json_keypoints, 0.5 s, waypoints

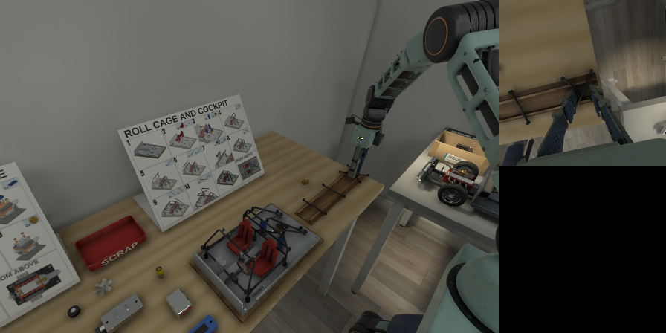R 442 -397 34, -1 0 -100, 2 -100 0, 33. Base. Camera 170 442 596, 57 -58 -59, -69 -72 4
{"arm": {"points": [443.1, -397.0, 154.3, 441.9, -370.4, 34.3, 442.7, -423.2, 34.2]}, "base": [0.0, 0.0, 0.000]}

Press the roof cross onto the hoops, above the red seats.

{"arm": {"points": [443.4, -396.3, 152.0, 442.7, -386.3, 32.0, 443.0, -406.3, 32.0]}}
